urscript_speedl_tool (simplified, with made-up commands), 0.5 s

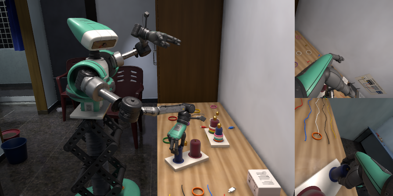R 134 657 1055, 0 100 0, -66 0 -75, 34, tips 14 21 124, 24 70 125, 6 71 125, -10 43 56, -22 42 51. L 117 131 1290, 46 20 -86, -83 -26 -50, 96, tips 15 12 123, 24 -105 124, 6 -106 125, -10 -40 67, -21 -38 63. Base. Camera 742, -1 33 94, 100 4 0

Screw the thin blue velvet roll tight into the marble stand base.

right: speedl(in_tool([0.000, 0.001, -0.008, 0.00, 0.00, 0.00]), a=5)
right: rq_move(141)
right: set_thumb([-0.011, -0.031, 0.004])
right: set_index([0.002, 0.021, 0.002])
right: set_middle([0.000, 0.021, 0.002])
right: set_ring([0.000, 0.000, 0.000])
right: set_little([0.000, 0.000, 0.000])
left: speedl(in_tool([0.000, 0.000, 0.000, 0.00, 0.00, 0.00]), a=5)
left: rq_move(0)
left: set_thumb([0.000, 0.000, 0.000])
left: set_index([0.000, 0.000, 0.000])
left: set_middle([0.000, 0.000, 0.000])
left: set_ring([0.000, 0.000, 0.000])
left: set_little([-0.001, -0.002, -0.001])
set_base([0.000, 0.000, 0.000])
